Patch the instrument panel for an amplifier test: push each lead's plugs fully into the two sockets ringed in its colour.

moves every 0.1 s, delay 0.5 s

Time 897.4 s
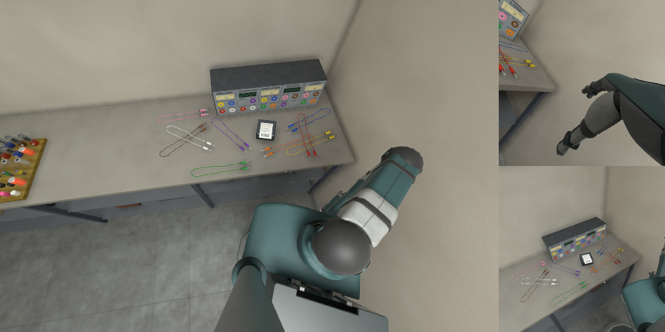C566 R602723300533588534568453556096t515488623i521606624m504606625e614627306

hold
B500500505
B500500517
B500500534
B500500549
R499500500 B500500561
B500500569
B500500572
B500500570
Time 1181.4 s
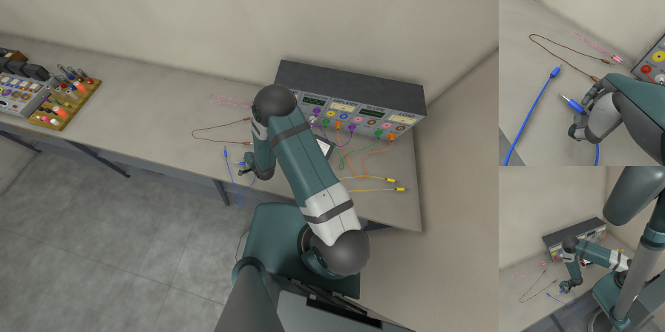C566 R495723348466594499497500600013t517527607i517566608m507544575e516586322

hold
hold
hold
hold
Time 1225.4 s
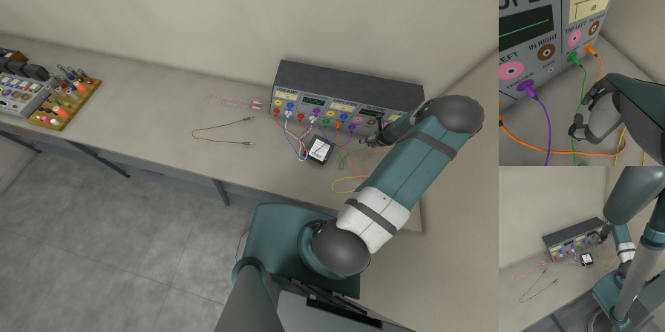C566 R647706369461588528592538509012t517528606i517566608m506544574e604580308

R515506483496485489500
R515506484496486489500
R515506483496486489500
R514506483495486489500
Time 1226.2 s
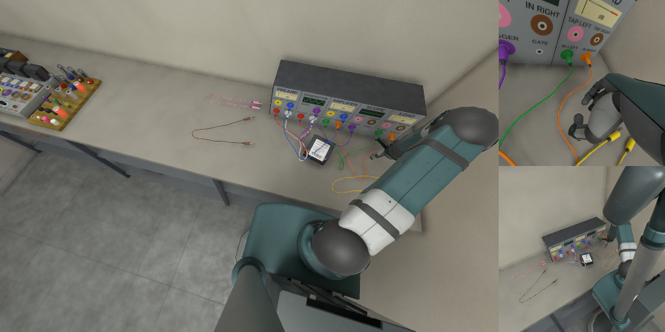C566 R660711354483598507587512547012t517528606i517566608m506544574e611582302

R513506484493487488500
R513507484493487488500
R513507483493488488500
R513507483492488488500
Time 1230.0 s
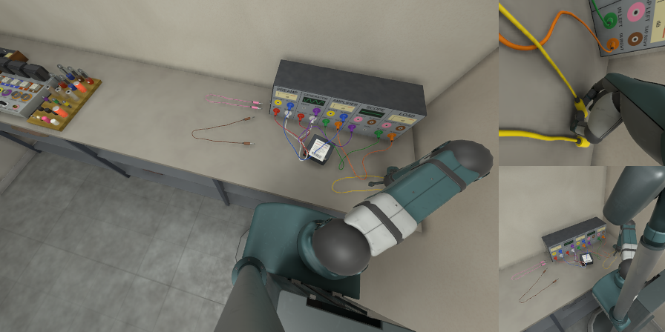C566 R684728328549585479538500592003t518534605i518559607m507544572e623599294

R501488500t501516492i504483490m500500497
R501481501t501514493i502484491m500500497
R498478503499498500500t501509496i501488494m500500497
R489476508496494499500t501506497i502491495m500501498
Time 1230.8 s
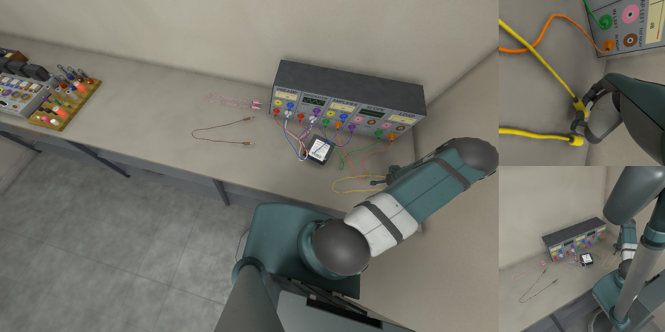C566 R684724328549585479538500592002t518534606i518558608m507544565e622595293

R463483520491483499500t500508496i501490494
R463484519491483499500t501510495i502488493
R463485519491483499500t501512494i503487491
R463485519491483499500t501511495i503488492
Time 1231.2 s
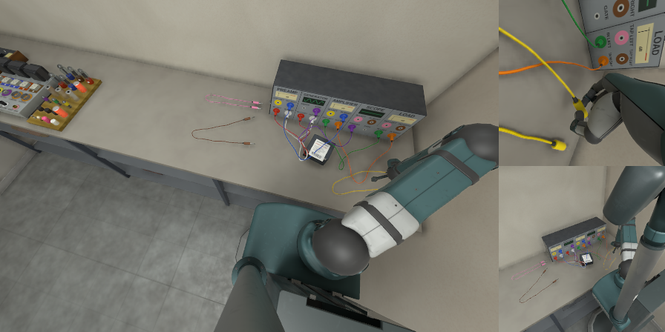C566 R676714332553582479526507596003t518534606i519558608m507545562e617585296

R463485519492483499500t500509496i502489493
R464486519492483498500t500507497i501491494
R465488520492483498500t501506498i499492495
R465489520492483498500
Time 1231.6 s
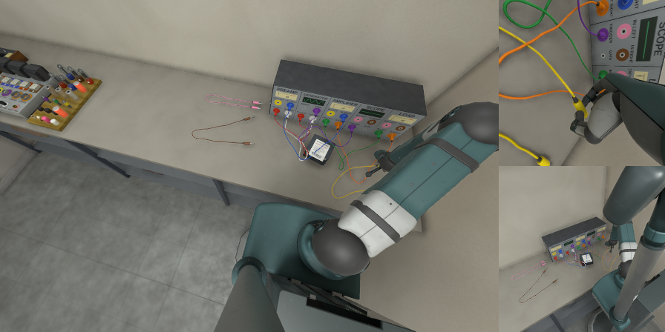C566 R659706341560578482499523597003t518534606i518558608m507545562e606573301

R466490521493483498500
R466491522493483498500
R466492523493483498500
R467493523493482498500
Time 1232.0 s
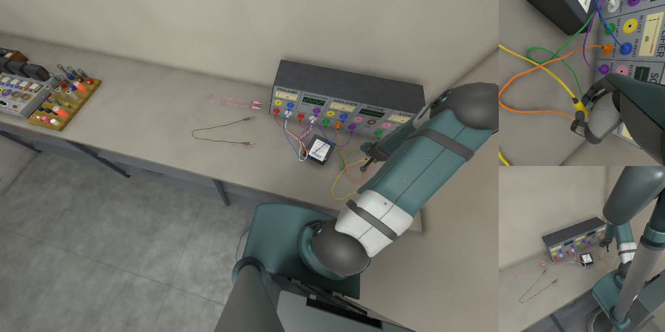C566 R645699349566574489476534591003t518534606i518558608m507545562e597566304

R467494524493482498500
R468494525494482497500
R468494526494482497500t501507497i501491495
R469495528494482497500t501509496i502489493
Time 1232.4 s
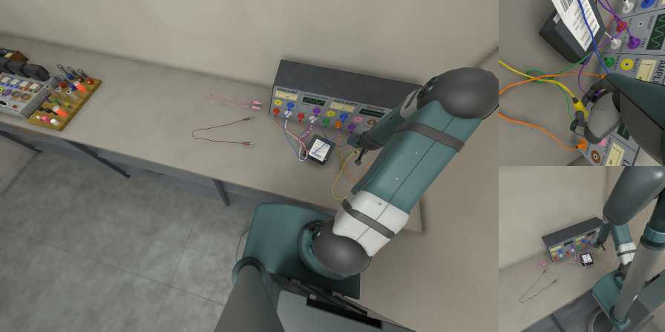C566 R632696357570572497458543580003t518534606i519558608m507545562e590563307

R472497531494483498500t500507497i501491495
R478501537493483497500t501509496i501489493
R485504543493483497500t501511495i500488492
R494511544493485497500t501513494i501486491
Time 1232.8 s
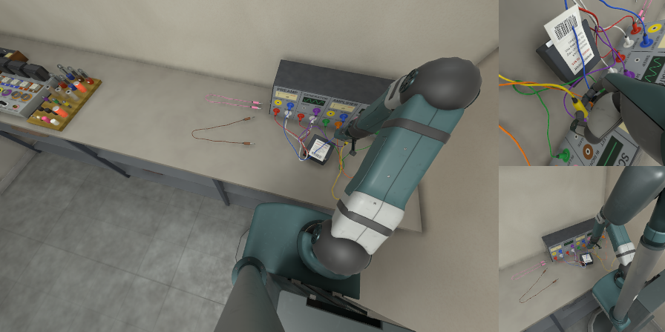C566 R619693367571569509441552562003t518534606i519558608m507545562e582562310

R501517541494487497500t502514493i500485490
R504521531497492498500t503515492i498484488
R503520519499496499500
R501512509i502483489
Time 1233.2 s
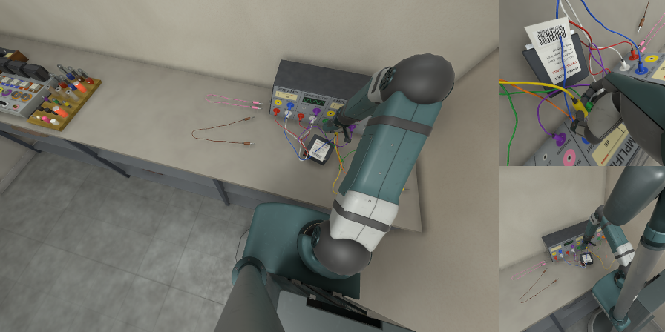C566 R607692383570568522430561536003t518534606i520558608m507545562e575567317

Rt503514493i503485490
Rt502510496i502489493
R500500499t501506498i501492495m500501499
Rm500501500
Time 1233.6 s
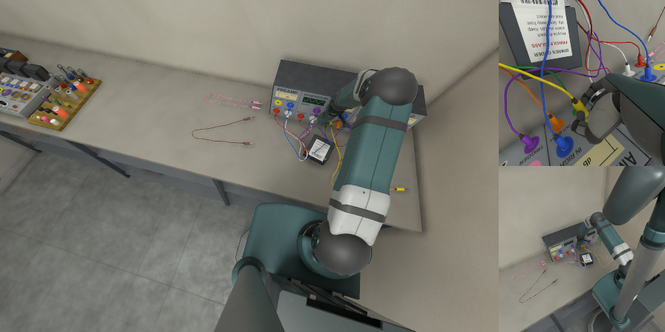C566 R607698398568567528427565521002t517534606i520558608m507545562e575578323

hold
hold
R500499503497503502500
R500499506495506504500
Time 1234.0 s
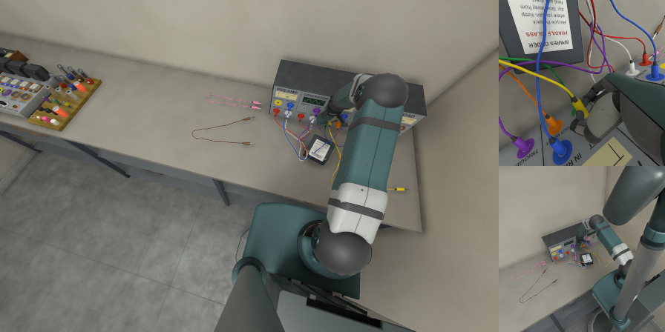C566 R608701400568567529427566520002t519534606i518558608m507545562e575582325

R501500508
R502500508
R502500506499500500500
R502500505
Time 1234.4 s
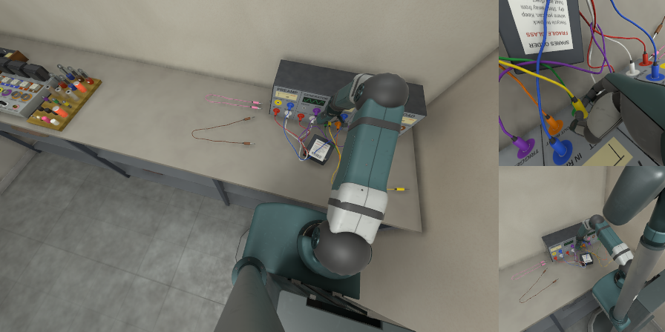C566 R608701400568567529427566520004t519533606i518558608m507546562e575581325

R501500503500500500500
hold
R500499500
hold
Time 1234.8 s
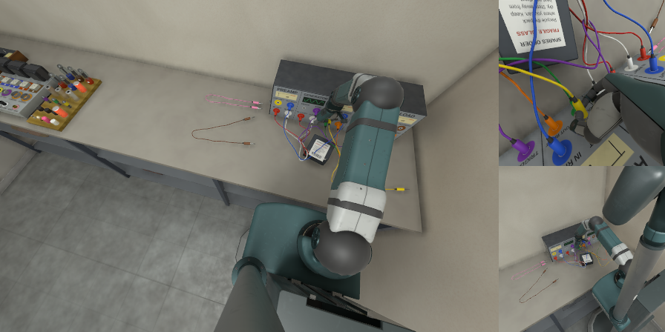C566 R608701402567571522426564521004t519533606i518558608m507546562e575585326

Rt501508496i502491494
R501500502i502490494
R502500505499500500500t501509496
R502500506t501510496i503489493
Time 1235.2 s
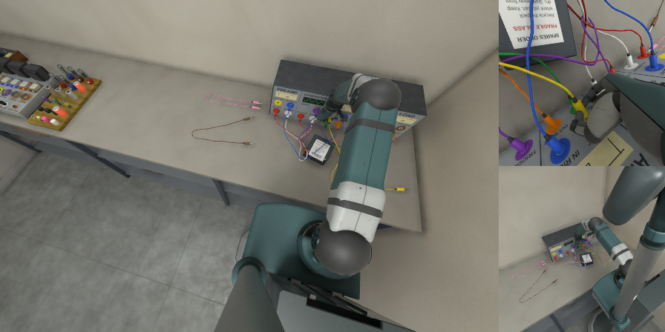C566 R609701404567571522426564520004t518533606i518558608m507546562e575586326

R502500506t501512495i503487492
R502499506t501514493i502485490
R501500506t500516492i501484489
R501500505t502518490i504482487
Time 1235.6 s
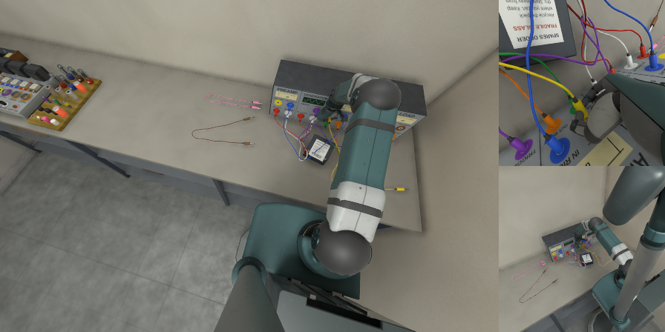C566 R609701404567571522426564521004t518534606i518558608m507546562e576587327

Rt502520489i504480486
hold
R501499502
R501499502500500500500t501515492i503484490
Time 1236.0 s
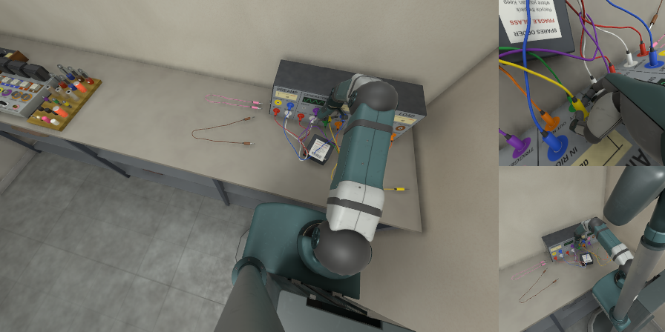C566 R609701407567571521426564520003t519534606i519558608m507546562e576589328

R500499500t500505498i501494497
R500499499t500499500i500501500
R500500498t500496501i499503500
R500500498
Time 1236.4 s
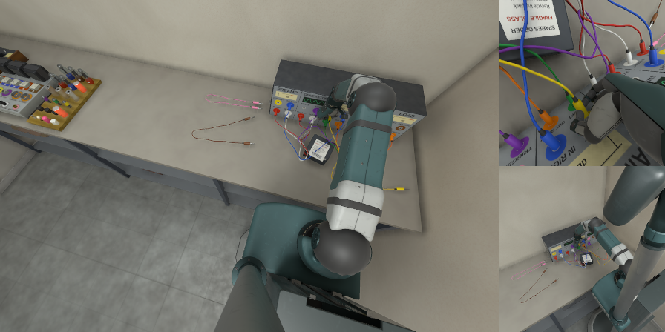C566 R609701407567571521426564520003t518534606i518558608m507546562e576590328

R498501495499499500500
R497500492497497500500t500500499
R497500490497497500500t500501499i500502499m500499503
R497500489497497500500m500499505
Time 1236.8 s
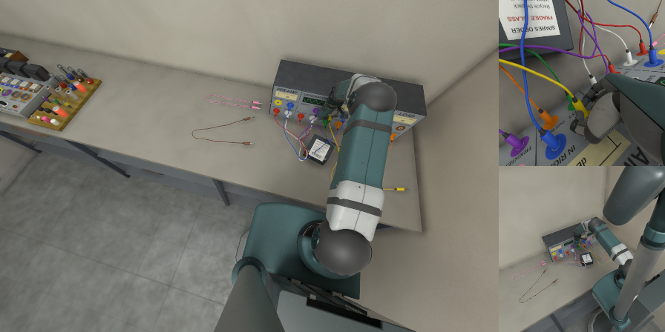C566 R609701407567571521426564520004t518533606i518558608m507546562e576590327

R497500489497497500500m500499506
R497500490497497500500i500501500
R498500494498498500500m500499504
Rt499500500m500499504
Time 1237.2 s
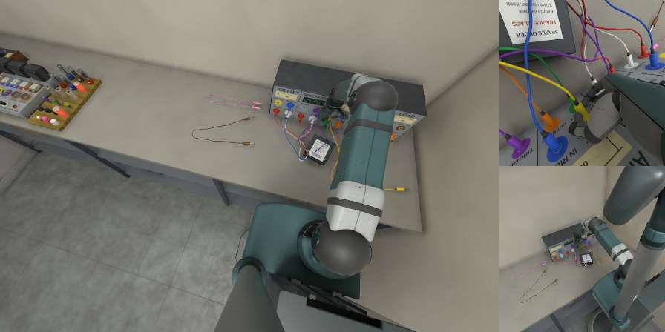C566 R609701405567572521425564517008t518530607i518561608m507546562e576588327

Rm500499504
Rm500500503
Rt500505500i500495500m500500502
hold
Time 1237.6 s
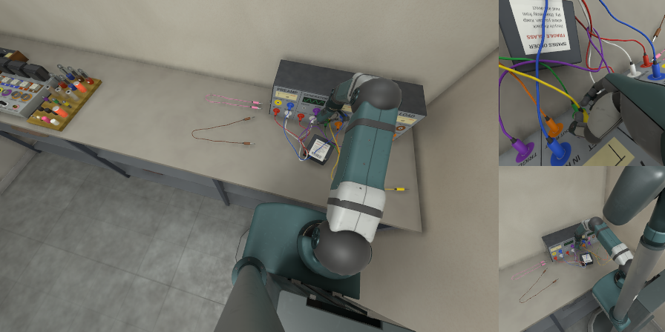C566 R607701401566572521425565511008t518531606i518563607m507544568e575586326

hold
Ri501495500
Ri501495500
Rt500496500
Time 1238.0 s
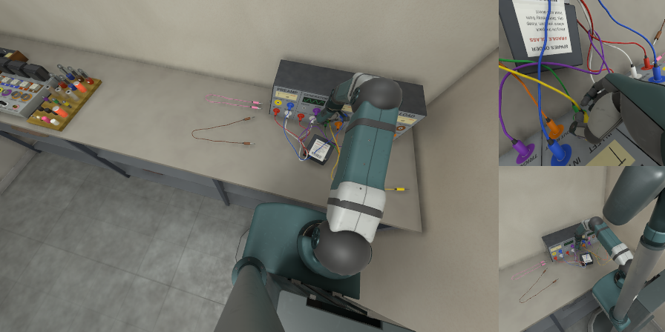C566 R607701400565573521425565510007t518531606i518563607m507543573e575585326

Ri500495500
Rt500501499i500498499
Rt501508497i501495496m500500498
Rt501513494i502491493m500500497
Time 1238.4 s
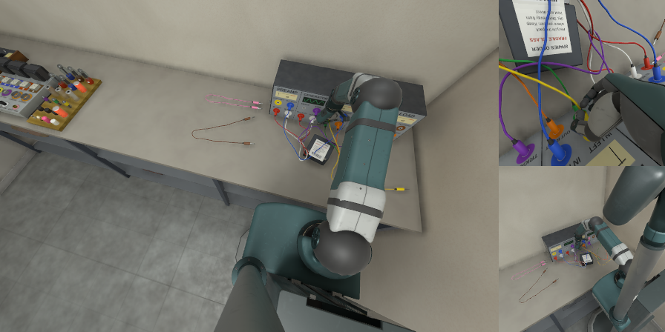C566 R607701400565573521425565510000t518536606i519557608m507543574e575585326

Rt501513493i502490493m500500497
R501500503t501513494m500500497
R501500506i502489494m500500497
R502499508m500500497
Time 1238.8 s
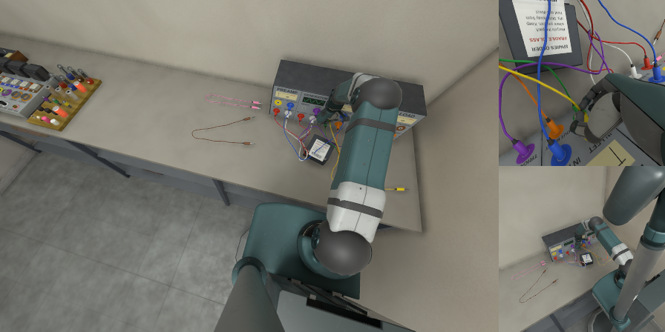C566 R607701400565573521425565510000t518533606i519553608m507543574e575585326

R503499510m500500497
R504499512m500500497
R504500512
R504500512t500512494m500500497
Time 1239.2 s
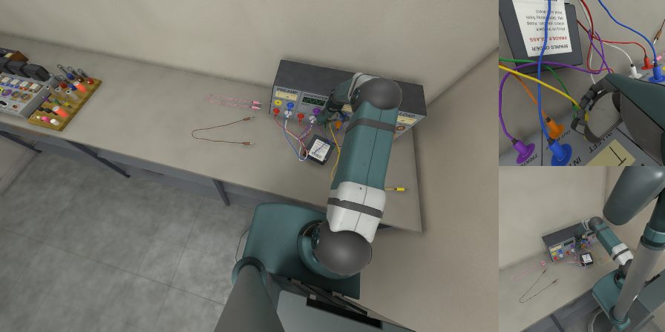C566 R607702401565573521425565510000t519537605i520553607m507543570e575586327

R503499511
R503499511
Rm500501499
R503499510
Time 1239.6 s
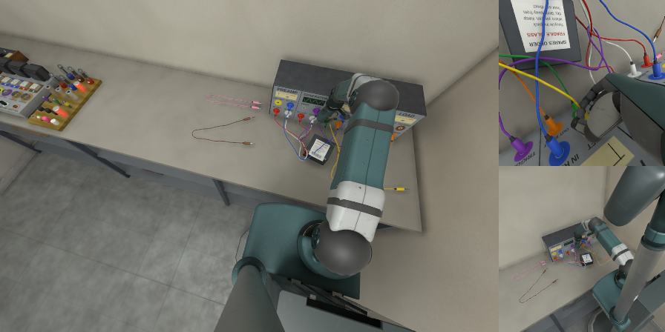C566 R608702403565573521425565510000t519537605i519553608m507543567e576588328

hold
R503499509m500501499
R502499507t498507497i501494496m500500502
R501499503t498498501i500505499m500500506
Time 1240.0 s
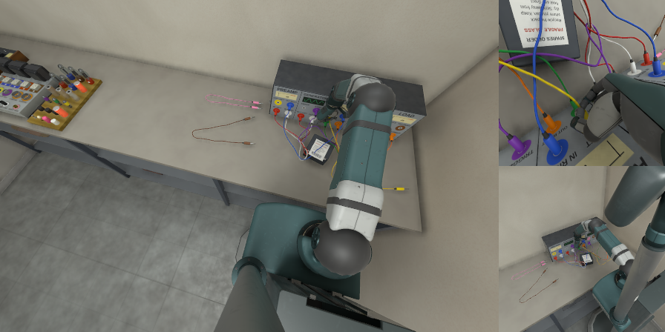C566 R609702405565573520424565509000t520538605i519553607m507543564e576591329

R500499502t497491502i498512500m499499510
R499500500t497489503i498513500
R499500498t497489503i498511501
R498498497t498493501i500504501m500500502
R494493495500499500500t500499499m500500502
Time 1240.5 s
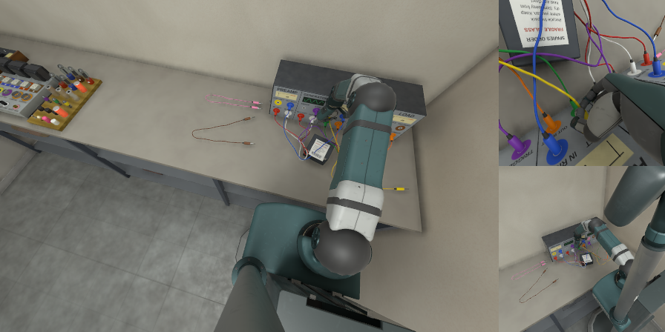C566 R609702405565573521425565510000t520538605i519553607m507544564e576590328

R490489494i500499500
R492492495t500502499
hold
Ri500499500
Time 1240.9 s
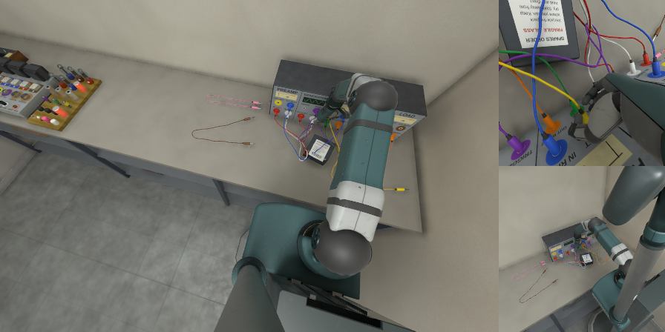C566 R608701403565573521425565510014t517527608i517567608m506544573e575588327

hold
R500498500t500499500i500501500
R497493498500499500500
R496487495
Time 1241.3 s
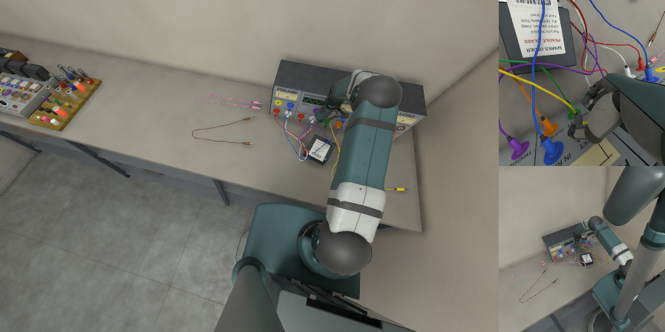C566 R605698402565573522425565509013t517527606i517567608m506544574e574584326

R502483493500501500500
R511484490499503500500
R524491485499505500500
R534499480500507500500
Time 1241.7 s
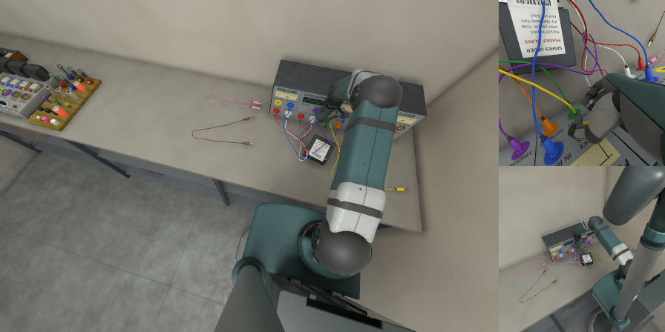C566 R605698402565573522425565509013t517527606i517567608m506544574e574584326

R539506476501510500500
R540508475502512500500
R537509477504515500500
R533508480506517500500
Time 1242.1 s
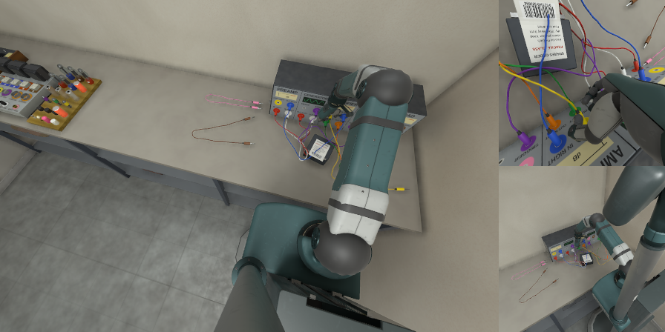C566 R607691398566573520425565510014t517527606i517568608m506544575e574578324

R531507481507518500500
R531506482507517500500
R531507481507517500500
R531507481507517500500
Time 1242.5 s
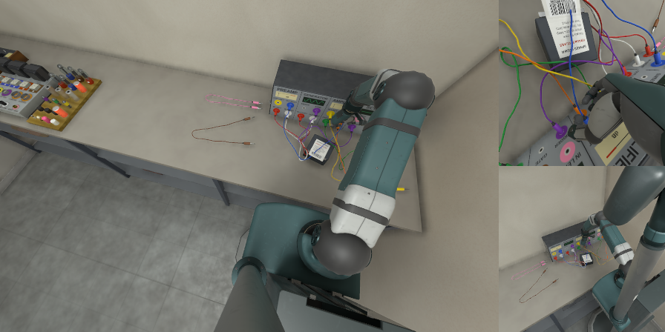C566 R623694388568573512427564523014t517527606i517568608m506544575e582576320

R530507481507517501500
R530507480507517501500
R529507478508517500500
R528507477508517500500
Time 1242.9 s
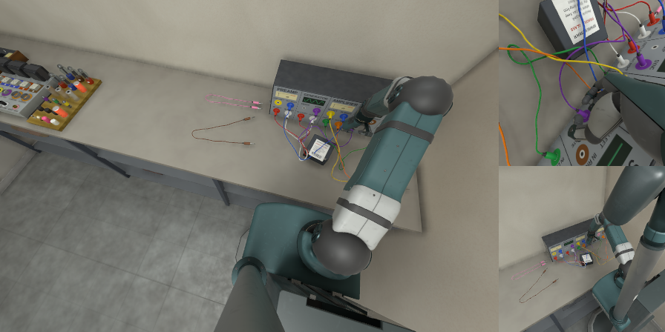C566 R636697380569572501436561547014t517527606i517568608m506544575e589576316

R527506476508517500500
R526507475508517500500
R525507473508517500500
R524506472508517500500
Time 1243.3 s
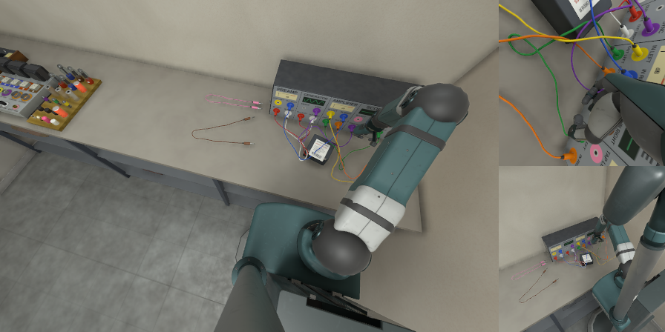C566 R649700371568573491450554568014t517527606i517568608m506544575e596577313

R523506470508517500500
R523507470508516500500
R522507470509516500500
R522507470509517500500
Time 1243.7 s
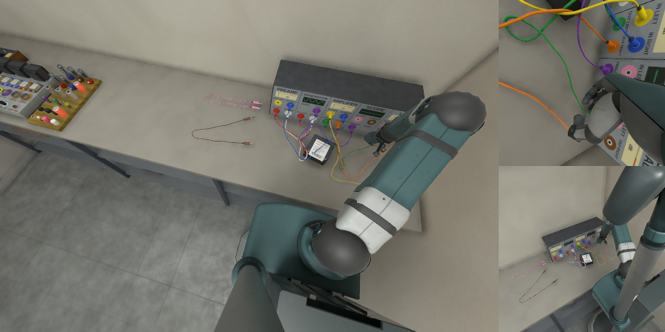C566 R660703361564575483469545584014t517527606i517568608m506544575e602578308

R521507469509516500500
R522507469509516499500
R522506469509516499500
R522506469509516499500
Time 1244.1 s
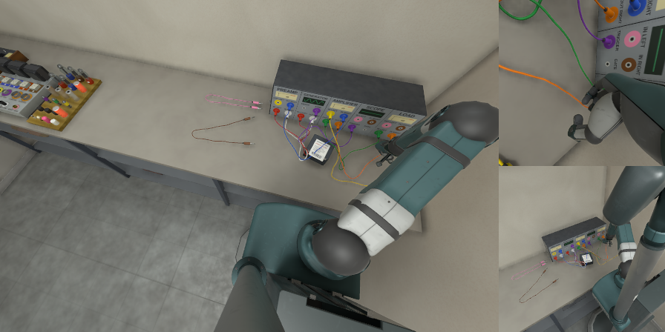C566 R669706349559578478491534594014t517527606i517568608m506544575e608579303

R522507469510516499500
R522509469510516499500
R522510469510515499500
R521513471509514499500
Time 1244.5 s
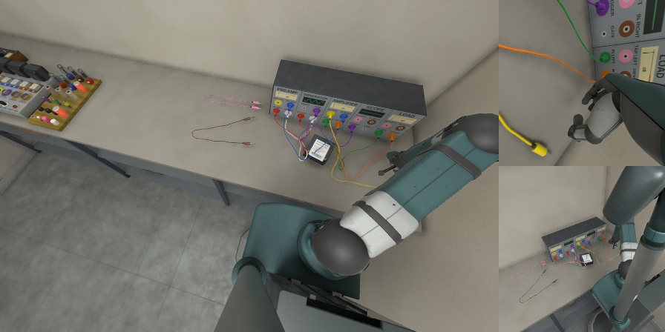C566 R678709336553581475515521597014t517527606i517568608m506544575e615581297

R515520478506509499500
R508524487502504499500
R504516495
R501506498
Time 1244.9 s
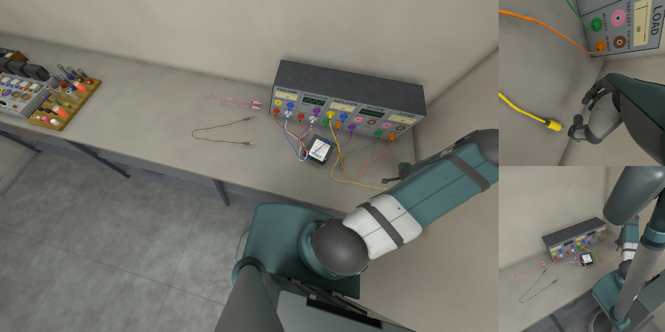C566 R687712323548584475537507593014t517527606i517568608m506544575e620584290

R500500499500500500500
hold
R500501500
R499506500
